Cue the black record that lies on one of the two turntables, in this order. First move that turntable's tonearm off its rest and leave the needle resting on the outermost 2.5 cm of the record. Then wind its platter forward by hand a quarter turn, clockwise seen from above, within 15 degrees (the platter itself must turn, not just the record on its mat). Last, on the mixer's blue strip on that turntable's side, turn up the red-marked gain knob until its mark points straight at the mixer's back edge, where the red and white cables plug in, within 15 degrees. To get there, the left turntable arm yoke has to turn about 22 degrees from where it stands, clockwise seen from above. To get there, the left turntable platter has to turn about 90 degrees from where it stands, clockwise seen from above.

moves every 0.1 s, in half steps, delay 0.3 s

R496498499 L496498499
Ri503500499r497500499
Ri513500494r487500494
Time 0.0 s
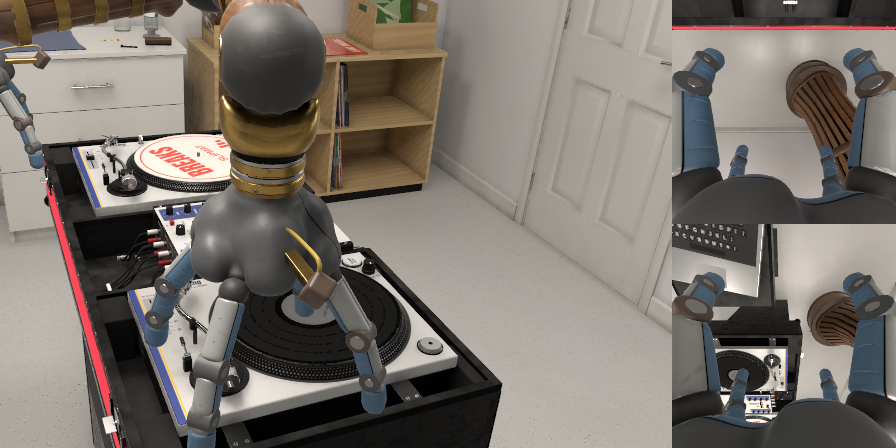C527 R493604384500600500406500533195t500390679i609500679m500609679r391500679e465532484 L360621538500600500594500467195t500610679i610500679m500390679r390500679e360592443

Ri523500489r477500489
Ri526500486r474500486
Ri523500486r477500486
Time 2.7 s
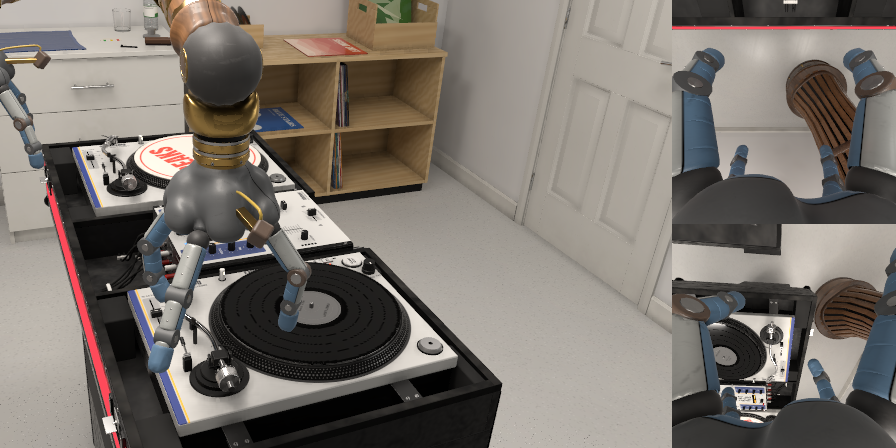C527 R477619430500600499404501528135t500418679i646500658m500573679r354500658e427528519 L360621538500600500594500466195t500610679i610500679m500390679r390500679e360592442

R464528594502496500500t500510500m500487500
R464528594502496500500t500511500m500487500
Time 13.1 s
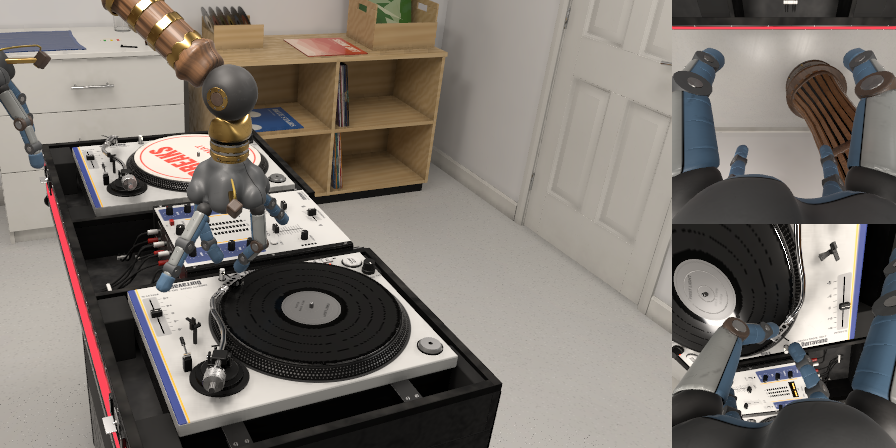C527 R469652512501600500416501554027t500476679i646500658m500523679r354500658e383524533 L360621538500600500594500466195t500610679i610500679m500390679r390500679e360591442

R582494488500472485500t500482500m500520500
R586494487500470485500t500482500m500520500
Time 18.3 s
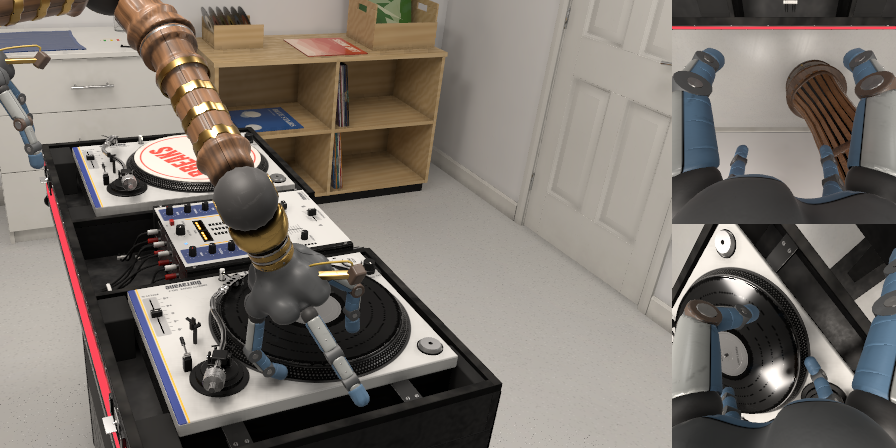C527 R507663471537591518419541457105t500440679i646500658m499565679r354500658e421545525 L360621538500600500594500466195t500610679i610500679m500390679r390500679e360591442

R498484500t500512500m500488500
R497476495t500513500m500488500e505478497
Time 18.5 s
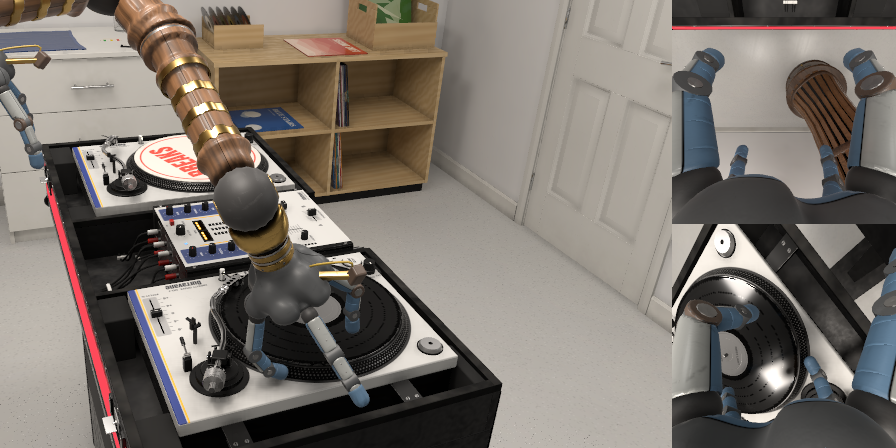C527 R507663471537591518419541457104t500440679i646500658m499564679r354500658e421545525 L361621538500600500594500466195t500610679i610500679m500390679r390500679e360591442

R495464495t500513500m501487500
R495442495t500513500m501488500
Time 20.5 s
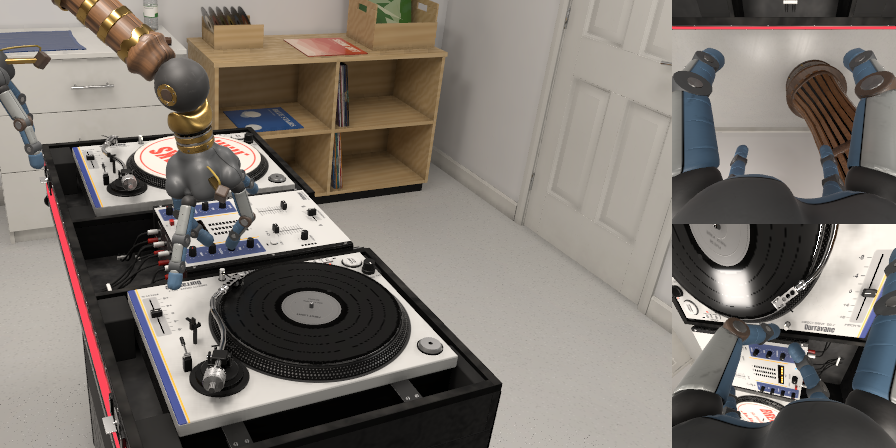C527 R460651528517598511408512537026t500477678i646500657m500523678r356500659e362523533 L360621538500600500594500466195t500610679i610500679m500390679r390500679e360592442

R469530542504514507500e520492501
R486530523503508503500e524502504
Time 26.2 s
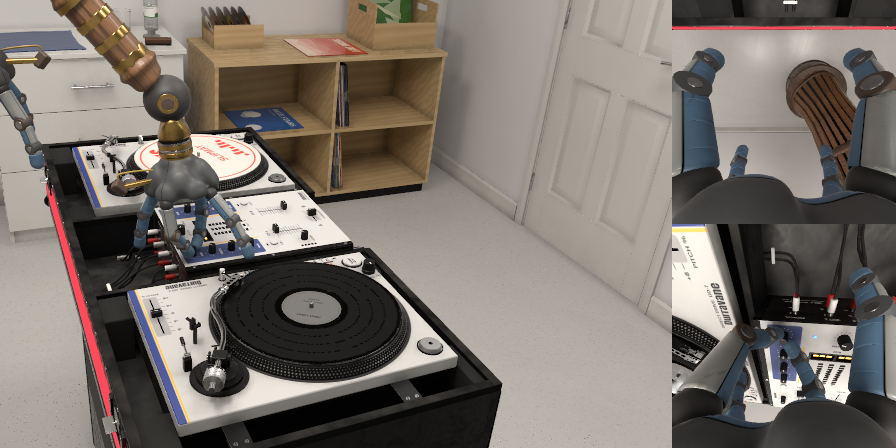C527 R446669550515599494536500593006t500486678i616500677m501512678r384500677e367522533 L361621538500600500594500466195t500610679i610500679m500390679r390500679e360591442

hold
hold
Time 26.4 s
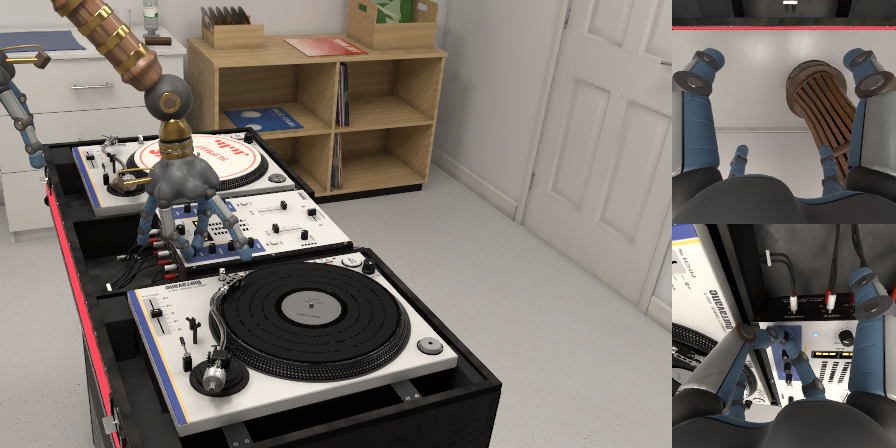C527 R446669550514599493543500590006t500486678i616500677m501512678r384500677e367523533 L361621538500600500594500466195t500610679i610500679m500390679r390500679e360591442

Rt500516490m499477484
R494494499t500499500m500499500
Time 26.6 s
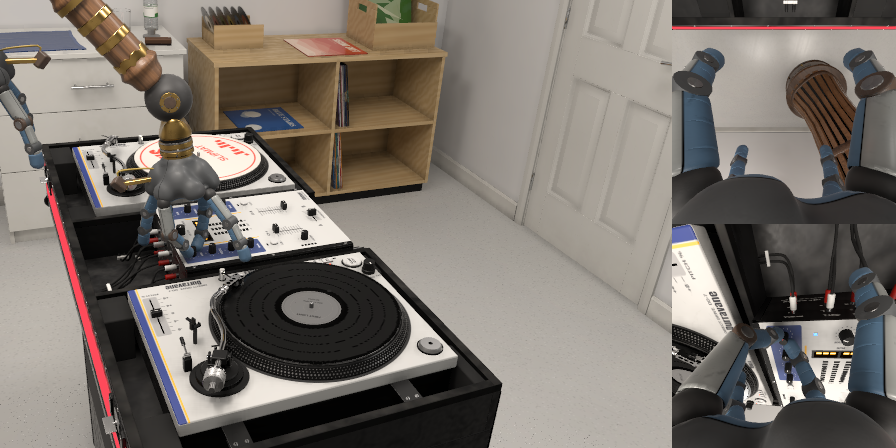C527 R446669550514599493543500590006t500486678i616500677m500512678r384500677e367523533 L360621538500600500594500466195t500610679i610500679m500390679r390500679e360591442

R494492499m500501500
R494492499t500499500m500501500
Rt500499499m500501499
R499494498t500498500m500501499
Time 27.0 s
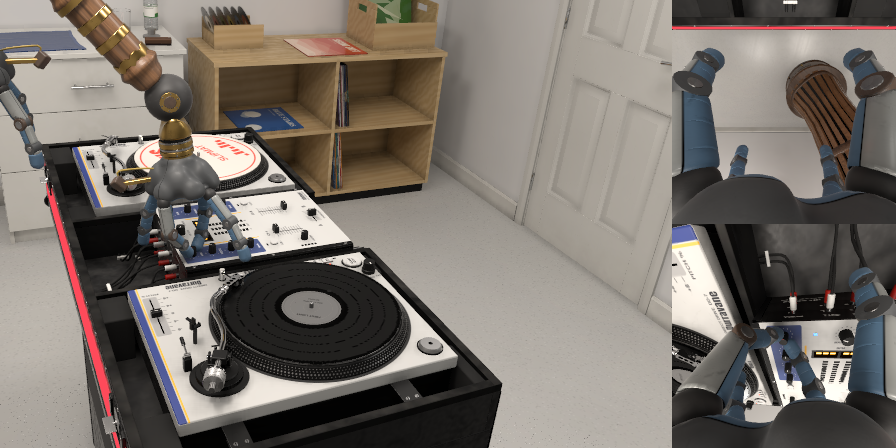C527 R446669550514599493543500590008t500485678i616500677m500513678r384500677e367523533 L361621538500600500594500466195t500610679i610500679m500390679r390500679e360591442

R499492498t500491500i512500493m500509499r488500494
R499490498t500486500i517500491m500517499r480500489
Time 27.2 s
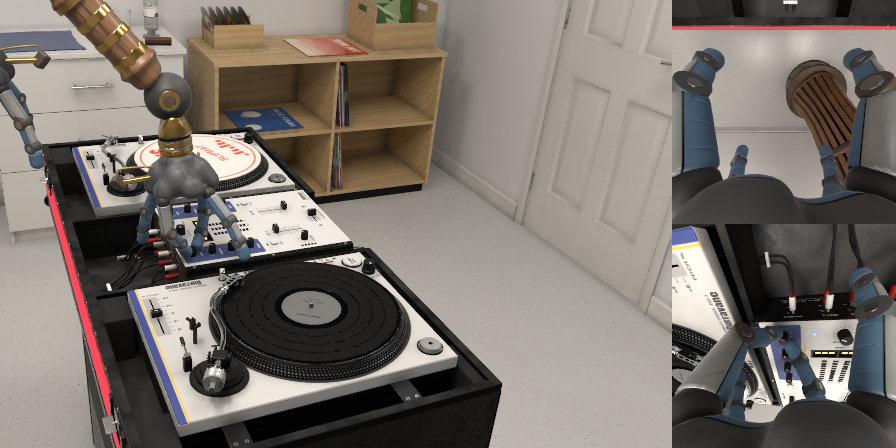C527 R446668550514599493543500590011t500484679i616500677m500515679r384500677e366523533 L360621538500600500594500466195t500610679i610500679m500390679r390500679e360591442

R499480498t500482500i517500490m500520500r480500488e492502500
R499466498t500481500i516500489m500520501r483500488e484496498
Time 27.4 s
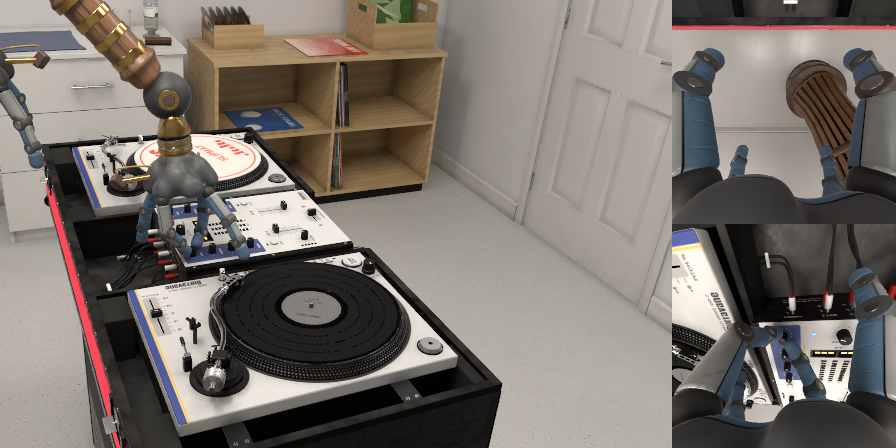C527 R445668550514599493543500590012t500483678i616500677m500515679r384500677e366522533 L360621538500600500594500467195t500610679i610500679m500390679r390500679e360591442

R497446497t500481500i512500490m500519501r488500491e468494496
R498428491500502500500t500485500i512500491m500516501r491500493e452496494
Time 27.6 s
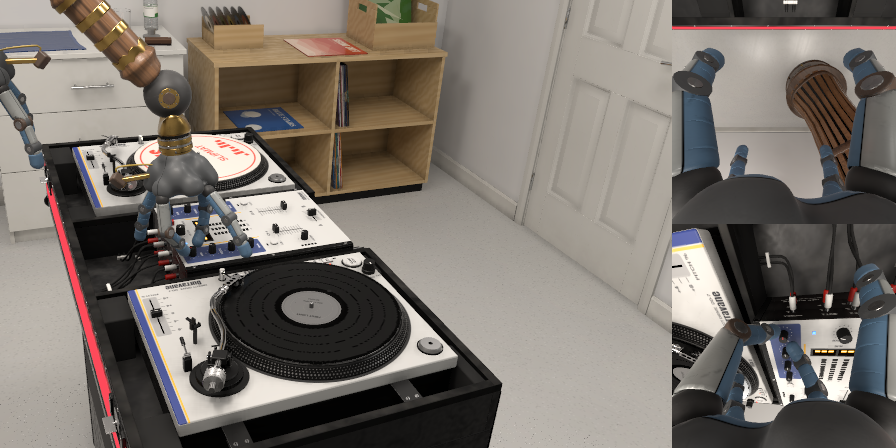C527 R446667550514599493543500590025t500476678i625500673m500521678r375500672e366522533 L361621538500600500594500466195t500610679i610500679m500390679r390500679e360591442

R502418476e442504494
R508416459500500500500r498500498e454498493
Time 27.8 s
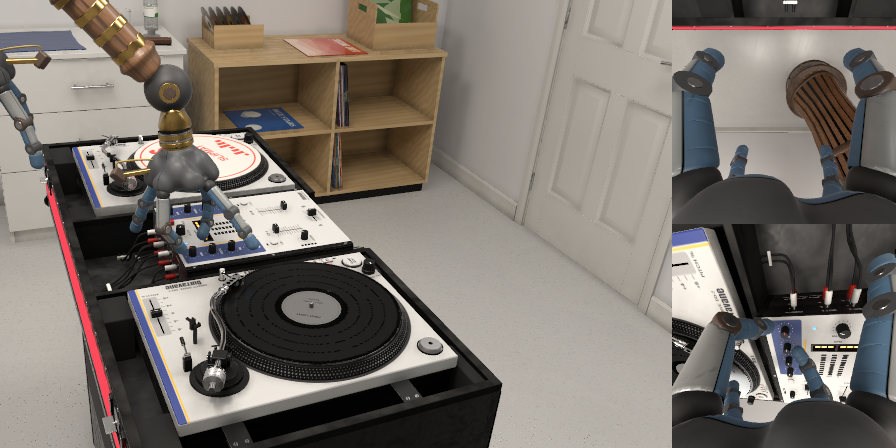C527 R446664550514599493543500590049t500465678i634500667m500534678r364500665e364520532 L361621538500600500594500466195t500610679i610500679m500390679r390500679e360591442

R512424453i501500499e467498494
R513438458e472510497
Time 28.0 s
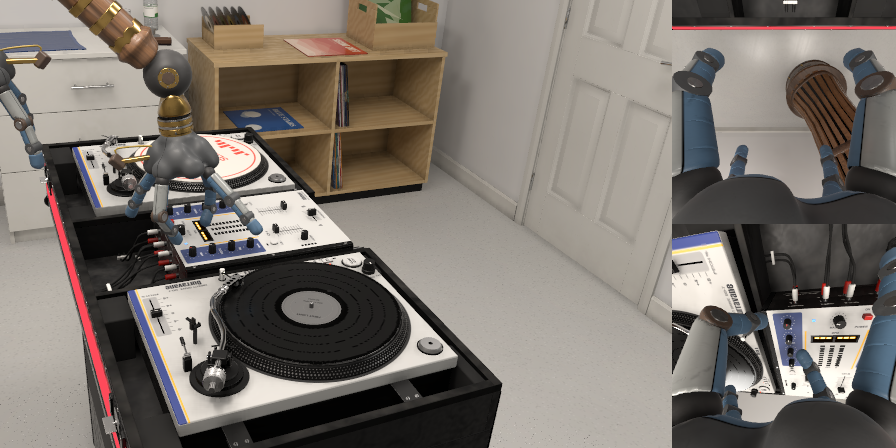C527 R446658549514599493543500590066t500456678i640500662m500542678r357500661e359519531 L361621538500600500594500466195t500610679i610500679m500390679r390500679e360591442

R508458469e482512499
R502474482
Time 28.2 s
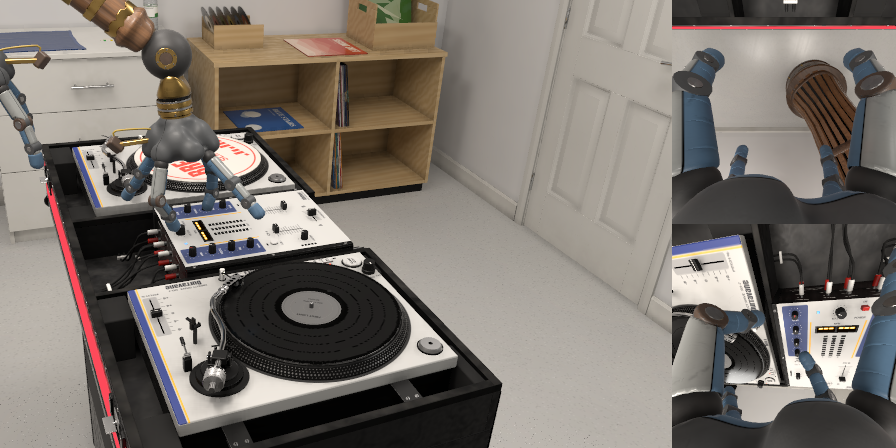C527 R446649546514599493544500590078t500450678i645500658m500549679r355500659e353518530 L360621538500600500594500466195t500610679i610500679m500390679r390500679e360591442

R501486490
hold
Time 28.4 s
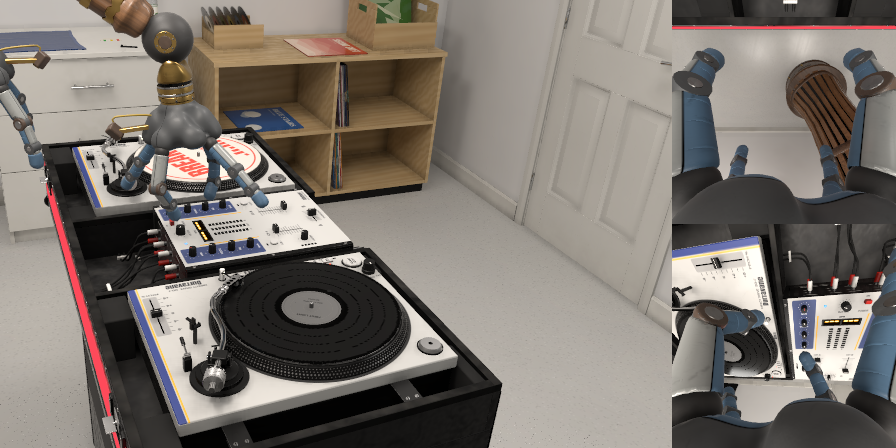C527 R449640540514599494544500590080t500450678i645500658m500550679r354500658e349518529 L360621538500600500594500466195t500610679i610500679m500390679r390500679e360592442

hold
hold
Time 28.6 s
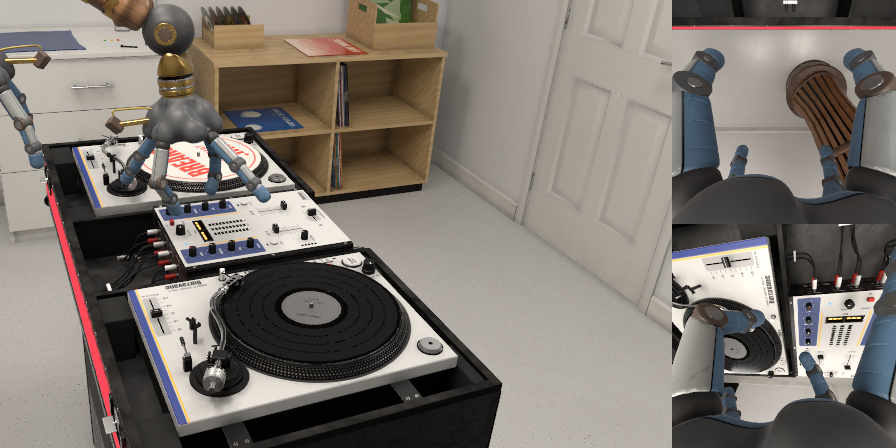C527 R449637538514599493544500590080t500450678i646500658m500550679r354500658e348517529 L361621538500600500594500466195t500610679i610500679m500390679r390500679e360591442

hold
hold
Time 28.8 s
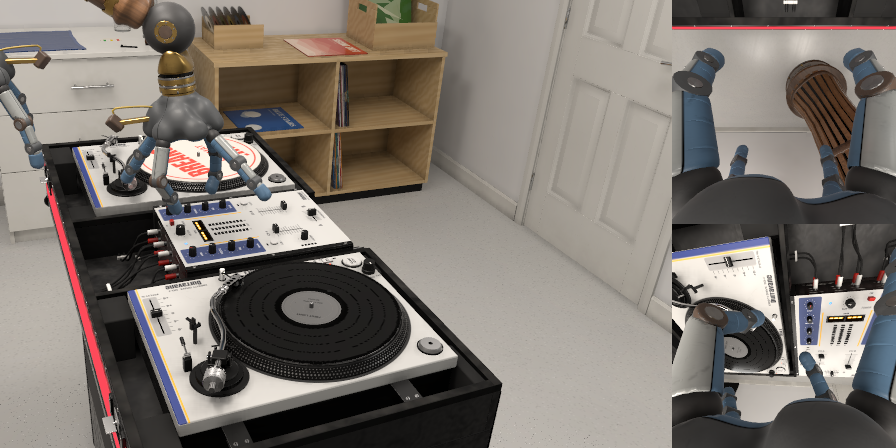C527 R449636538514599493544500590080t500450678i646500658m500550679r354500658e348517529 L360621538500600500594500466195t500610679i610500679m500390679r390500679e360591442

hold
hold
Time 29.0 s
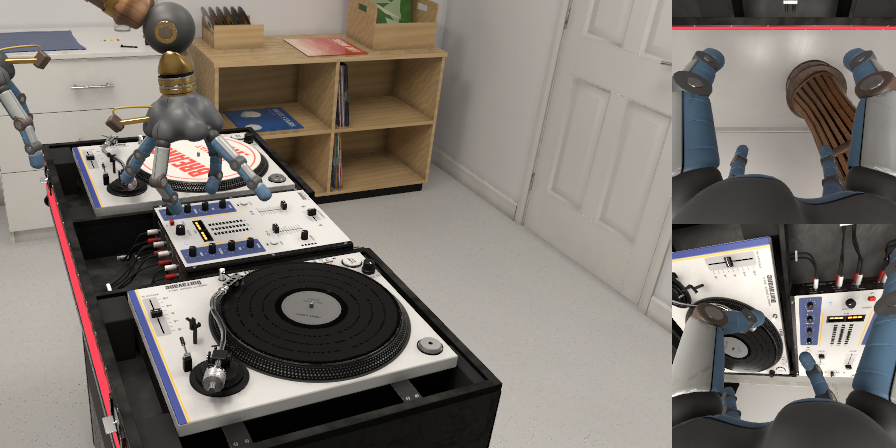C527 R449636538514599493544500590080t500450678i646500658m500550679r354500658e348517529 L360621538500600500594500466195t500610679i610500679m500390679r390500679e360591442

hold
hold
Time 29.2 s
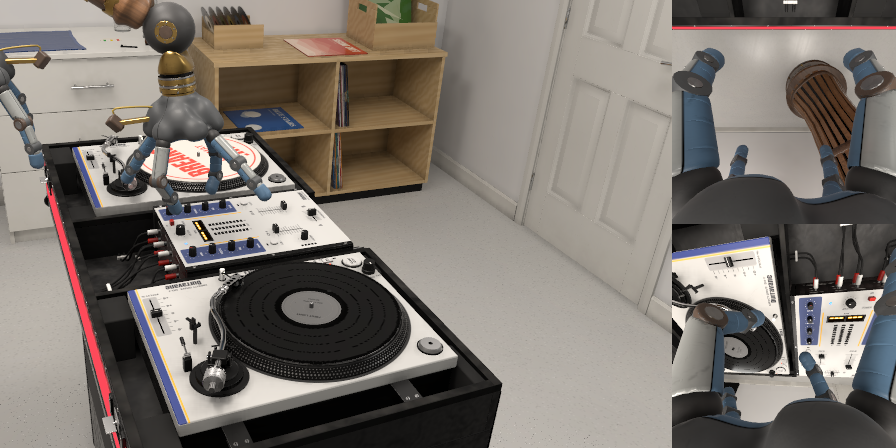C527 R449636538514599493544500590080t500450678i646500658m500550679r354500658e348517529 L360621538500600500594500466195t500610679i610500679m500390679r390500679e360591442

hold
hold
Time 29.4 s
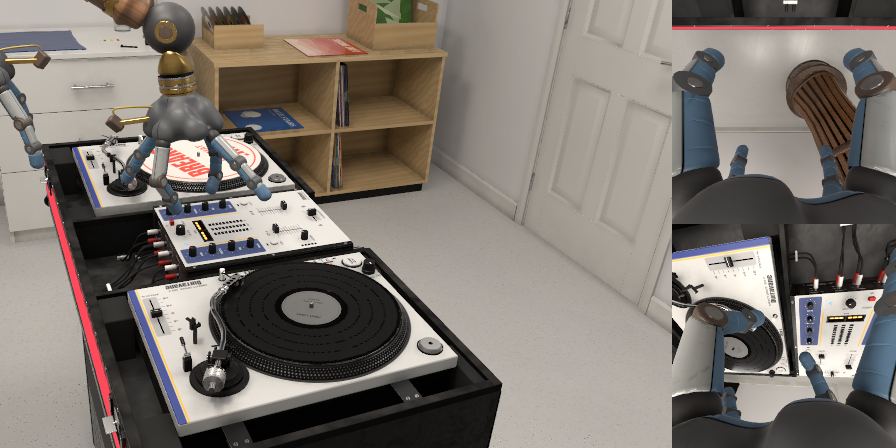C527 R449636538514599493544500590080t500450678i646500658m500550679r354500658e348517529 L360621538500600500594500466195t500610679i610500679m500390679r390500679e360591442

done
